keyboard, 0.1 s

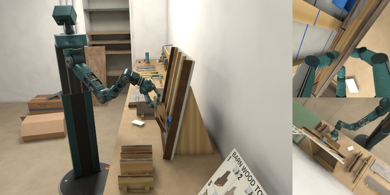R 42 485 1233, 43 90 -2, -90 43 0, 29, tips 0 -15 155, 24 14 152, -23 13 152. Base. Camera 1589, -1 34 94, 100 2 0

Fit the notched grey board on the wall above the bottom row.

> d5 j1 x15
